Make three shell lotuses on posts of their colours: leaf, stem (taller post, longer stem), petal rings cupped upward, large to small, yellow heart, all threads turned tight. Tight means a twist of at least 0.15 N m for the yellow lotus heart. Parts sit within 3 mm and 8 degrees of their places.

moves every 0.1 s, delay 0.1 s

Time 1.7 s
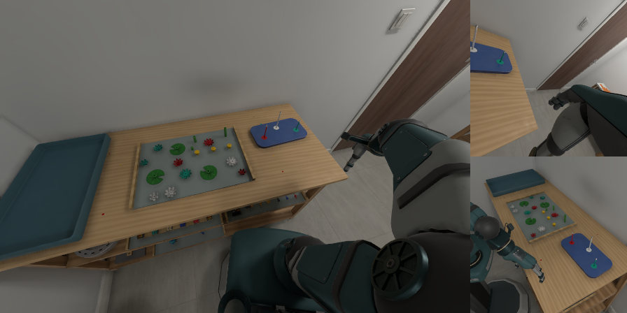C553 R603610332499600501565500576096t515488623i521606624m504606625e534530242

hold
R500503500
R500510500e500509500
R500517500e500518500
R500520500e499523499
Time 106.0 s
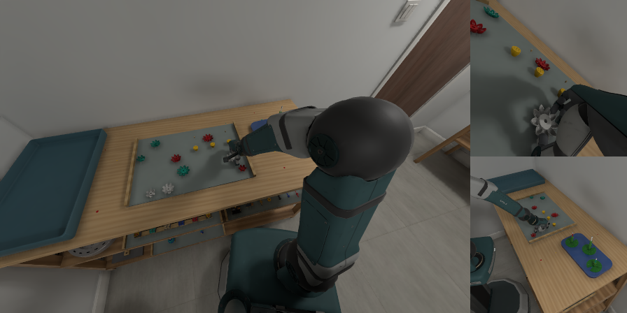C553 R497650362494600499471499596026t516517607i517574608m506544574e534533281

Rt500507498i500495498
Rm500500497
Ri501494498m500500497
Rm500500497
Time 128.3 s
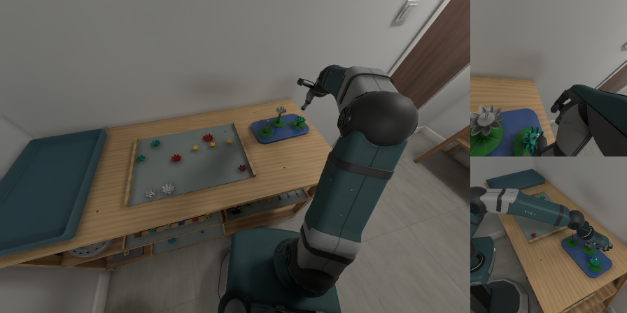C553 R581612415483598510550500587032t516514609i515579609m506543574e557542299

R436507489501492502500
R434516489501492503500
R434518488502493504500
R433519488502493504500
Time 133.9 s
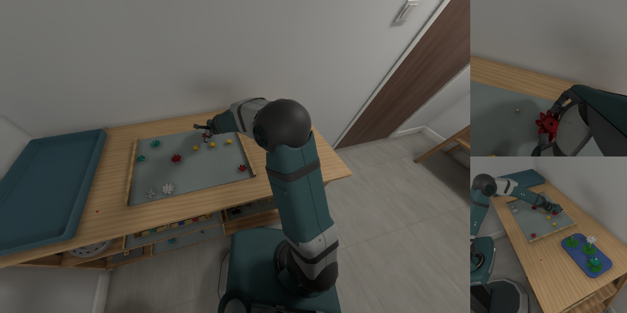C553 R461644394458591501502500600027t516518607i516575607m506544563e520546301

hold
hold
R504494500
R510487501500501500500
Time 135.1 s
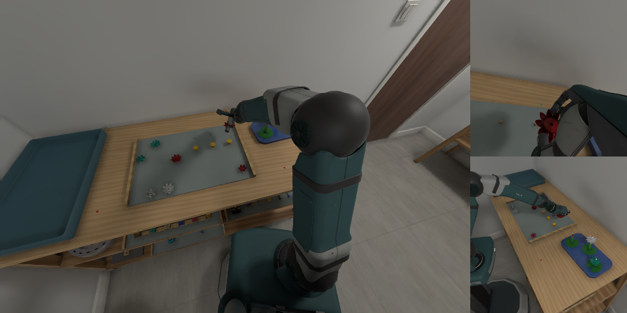C553 R493629397460591508519500598027t516518607i516575607m506544563e533538292

R564485507499510498500
R563485507499510498500
R559487507500510498500
R554490507500509498500
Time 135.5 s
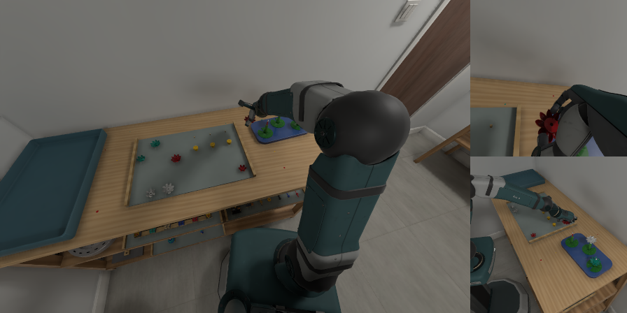C553 R521623400464592513535500594027t516518607i516575607m506544563e541535287

R545494505500507499500
R536498504500506499500
R526503503500505500500
R518505502
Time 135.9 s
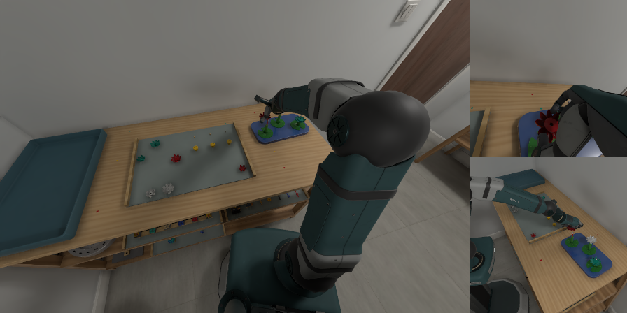C553 R535622402466593516544500590027t516518607i516575607m506544563e544535287

R510505501
R505504500500501499500
hold
hold
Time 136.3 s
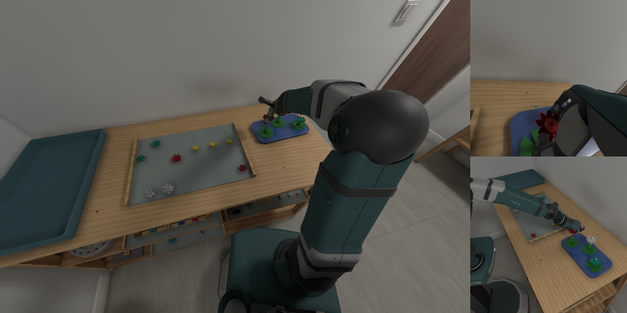C553 R538623402467593517545500589027t516518607i516575607m506544563e545535288

R500500500500500500500
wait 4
R500502500
R500504500
R500505500
R500506500
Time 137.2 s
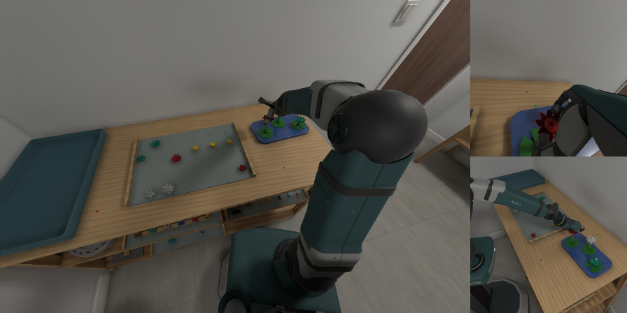C553 R538624402467593517545500589027t516518607i516575607m506544563e545535288

R500507500
R500507501
R500506500
R500506500
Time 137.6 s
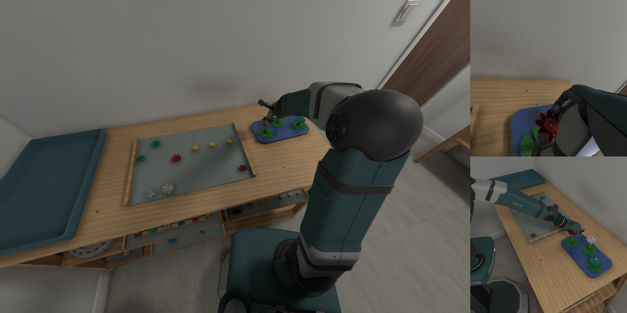C553 R538627402467593517545500589027t517518607i516575607m506544563e545536290

R500506500
R500506500
R500506500
R500506500
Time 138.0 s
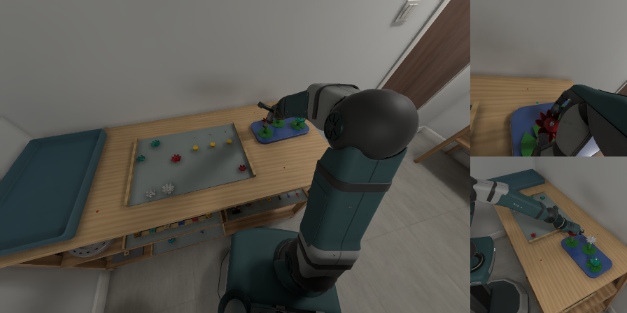C553 R538630402467593517545500589027t516518607i516575607m506544563e545537291

R500506500
R500506500
R500506500
R500505500
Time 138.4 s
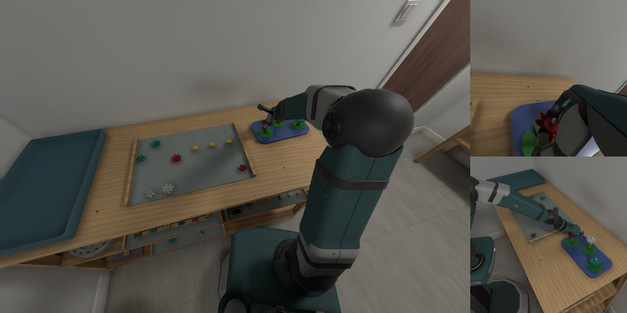C553 R538632402467593517545500589027t516518607i516575607m506544563e545537292

hold
R500501500
hold
hold
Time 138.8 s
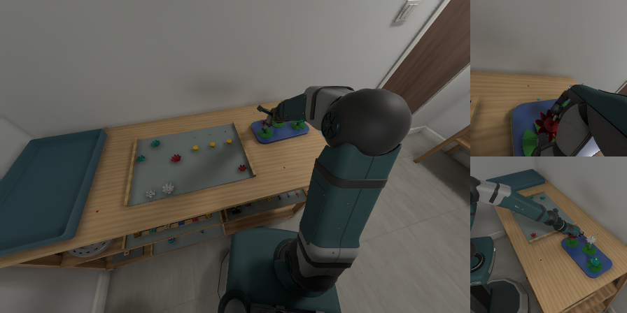C553 R538633402467593517545500589027t516518607i516575607m506544563e545537292

Rt500504499i500496500
Rt500501500i500499500
Rt499498500i500502500
Rt499496502i499504501
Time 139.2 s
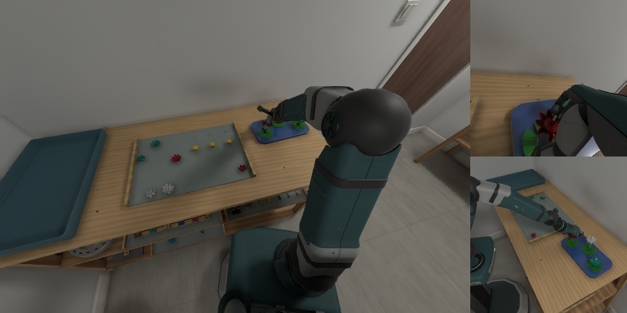C553 R538633402467593517545500589027t516518607i516575608m506544563e545537292

hold
Rm500500501
Rm500499505
Rm500498507
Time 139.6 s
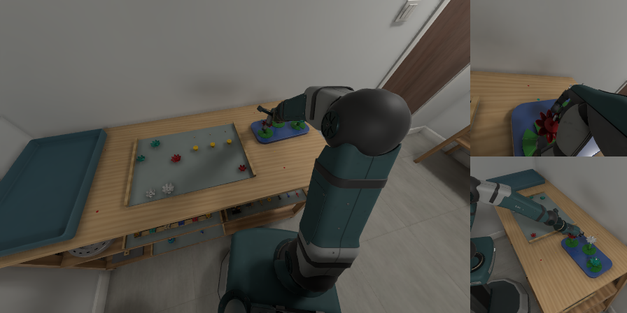C553 R538633402467593517545500589032t515514609i516579609m506544564e545537292

Rm500499507
R500499500m500500506
R500497500m500501504
R500490500
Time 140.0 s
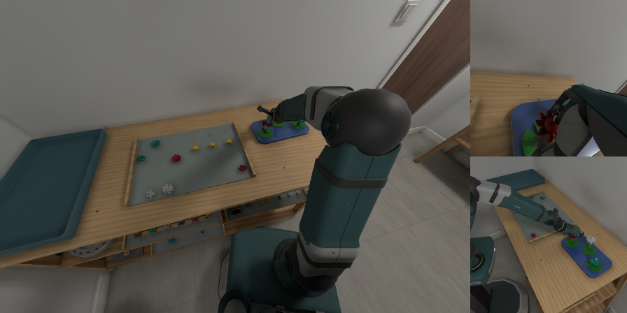C553 R538633402467593517545500589032t515514609i516579609m506543572e545537292

R500481500
R499471499m500500501
R495464498500499500500
R484459494500497500500
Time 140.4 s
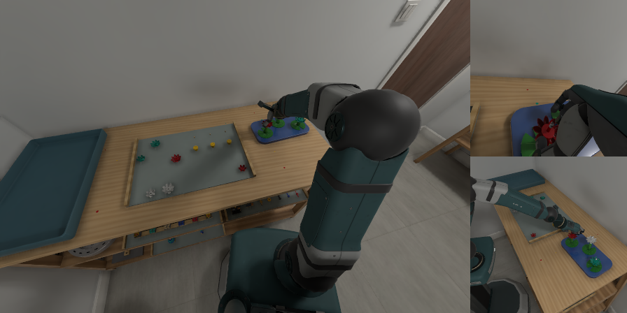C553 R538626402467593517545500589032t515514609i516579609m506544574e545536289

R471461489500494499500
R456475483500489499500
R445493480499486497500
R440507478499483496500
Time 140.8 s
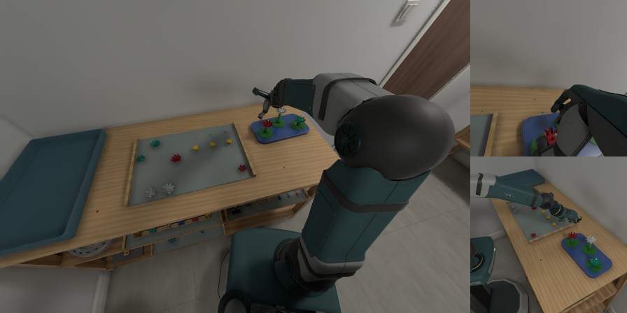C553 R524611397466593513535499594032t515514609i516579609m506543574e542532279

R439514478500481494500
R441516478500479493500
R443516479500479492500
R444515480500479492500
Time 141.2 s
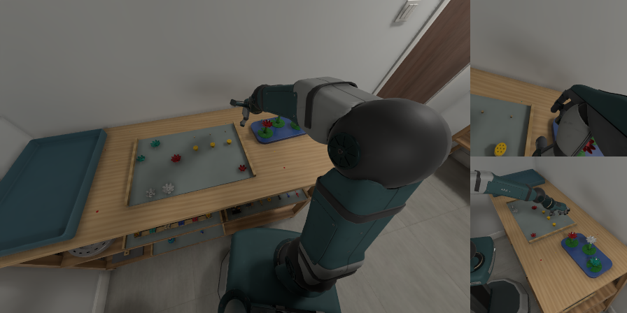C553 R504616389472596506511498599032t515514609i516579609m506543574e539532278

R446515480501479492500
R448515481502479492500
R448515480502479492500
R448514480502479492500
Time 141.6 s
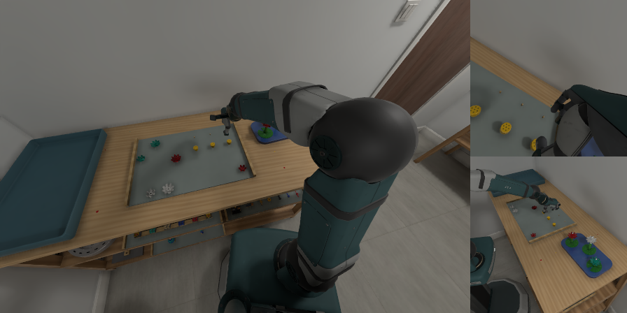C553 R482623380484599500477497597032t515514609i516579609m506543574e532534281

R448514480502479492500
R447515479503479493500
R445516478503479494500
R443517477503479494500
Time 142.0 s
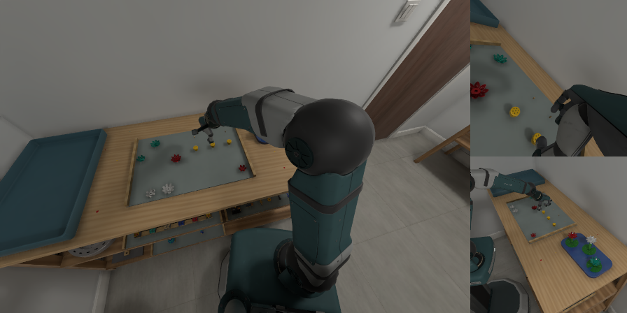C553 R461628372495600500449498586032t515514609i516579609m506543574e524537285

R442517476503480494500
R446517477502483496500
R453517480502487498500
R462517484501491499500
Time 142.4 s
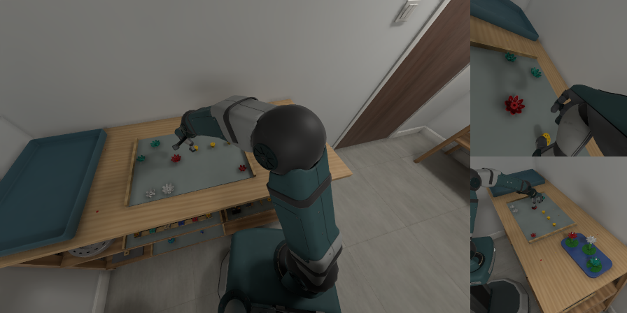C553 R440635364503600503429500570032t515514609i516579609m506543574e514542288

R471516488501494500500
R481513491500496500500
R489510494
R495507497
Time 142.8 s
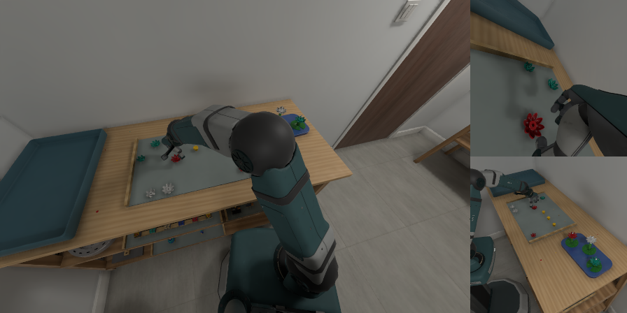C553 R430641360504600504423500564032t515514609i516579609m506543574e508545290

R498505499
hold
hold
hold
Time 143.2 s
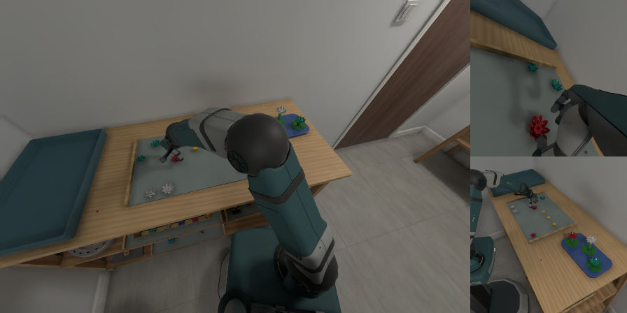C553 R429643359503600503423500564032t515514609i516579609m506543574e507546290

R500500500t500501500i500499500
Rt500503499i500497499m500500498
Rt500501500i500499500m500500499
Rt500502499i500498499
Rt500504499i500496499m500500497
Rt501505499i501495499
Rt501499499i500501500m500500502
hold
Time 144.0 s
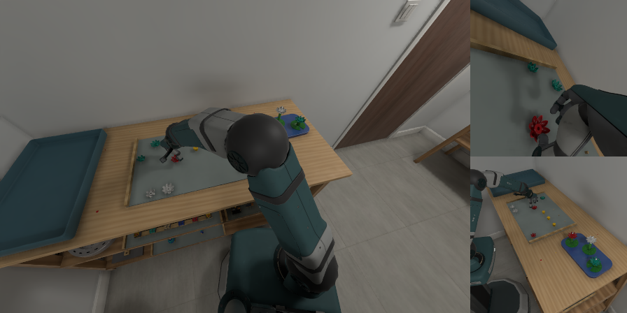C553 R429643359503600503423500564025t516519608i516574607m506544571e507546290

hold
R501507500
R501513500t499500500i500501500
R501516501
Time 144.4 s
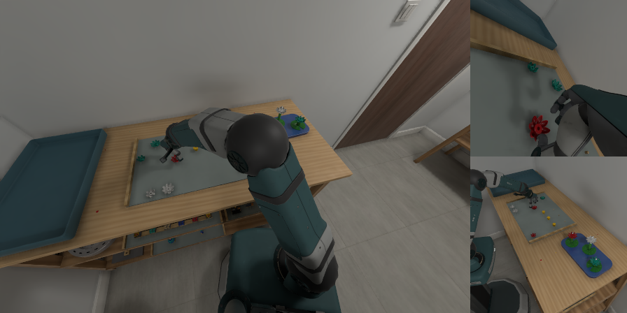C553 R429645359503600504423500564029t517516607i516577608m506544574e507547291

R500514501
R501511500
R501507500
hold
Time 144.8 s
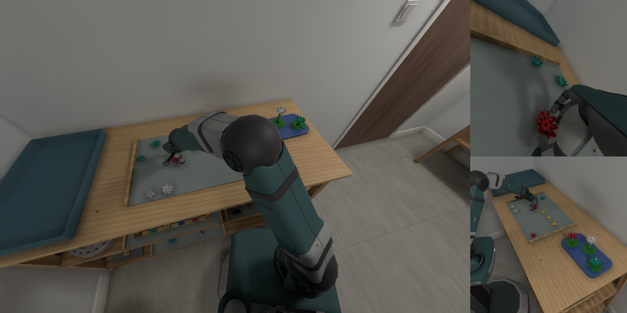C553 R429650360503600504423500564029t516517607i516577608m506544574e505548292

R500501500
hold
hold
Rt501506499i500495500
hold
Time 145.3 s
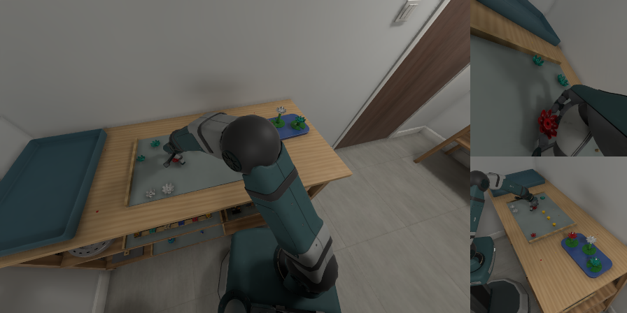C553 R429650360503600504423500564028t516517607i516577608m506544574e505548292

Ri501495500
Ri501495500
Rt500498500i500498499
Rt500501500i500497499m500500498
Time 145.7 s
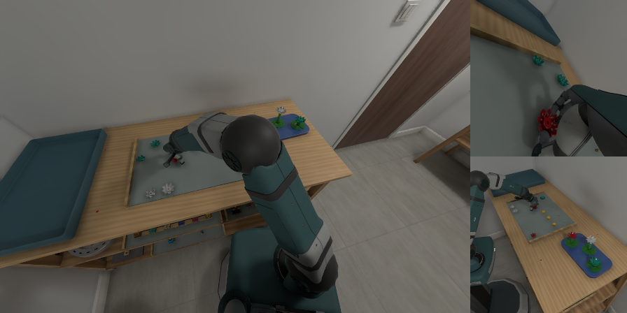C553 R429650360503600504423500564022t516521606i517572608m506544574e505548292

Rt500504499i500496498m500500497
Rm500500497
Rt501506499i501494499m500500497
Rm500500497
Rm500500497
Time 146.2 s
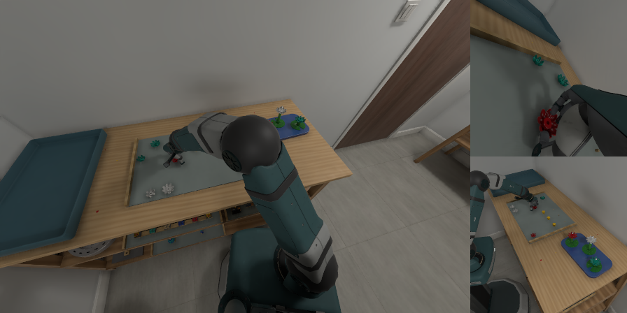C553 R429650360503600504423500564020t517522606i517571607m506544570e505548292

Rm500500497
hold
Rt500506498m500500497
R500499500
R500496500i501494498m500500497
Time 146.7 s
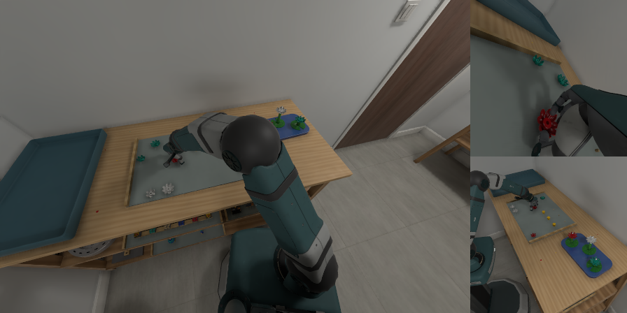C553 R429650360503600504423500564020t517522606i517571608m506544566e505548292

R500492500
R500488500
R500485500t500505499m500501499
R500484500
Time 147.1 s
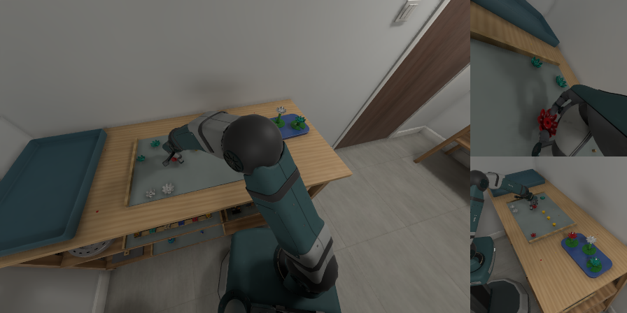C553 R429647360503600504423500564020t517523606i517571608m506544564e507547291

R500488500
R501494500
hold
hold
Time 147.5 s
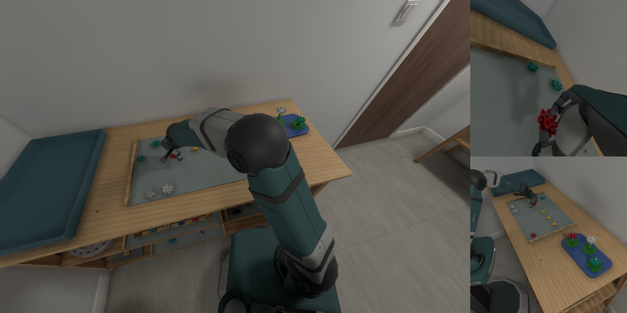C553 R429643360503600504423500564020t517522606i517571608m506545563e508546290

hold
R504494502
R510488504500502500500
R520484508500504500500
R530486511500505500500
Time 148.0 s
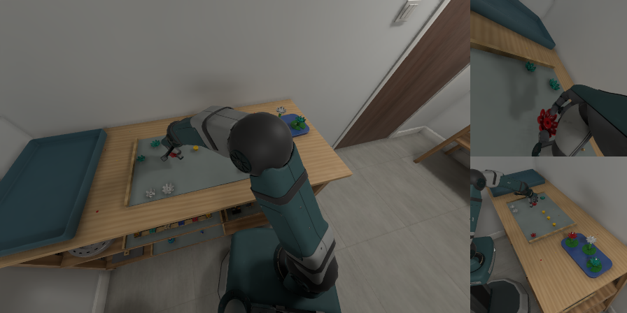C553 R432640361503600504424500565020t517522606i517571608m506545563e511544289

R540487515500507500500
R549487519500509500500
R555488522500511500500
R559489523500512500500
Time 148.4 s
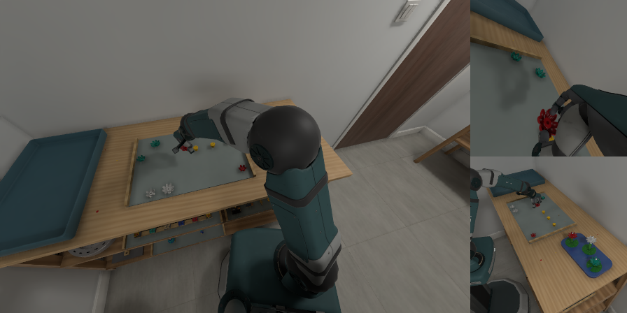C553 R449634367503600504432500573020t517522606i517571608m506545563e520539287

R561490523500512499500
R562490524500512499500
R563489525500513499500
R563489525500513499500
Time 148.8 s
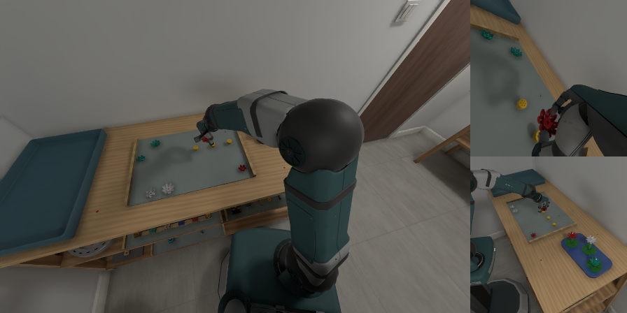C553 R470631375504600503443500582020t517522606i517571608m506545563e527536285

R563489524500513499500
R563490524500513500500
R563490524500514500500
R563490525500513500500
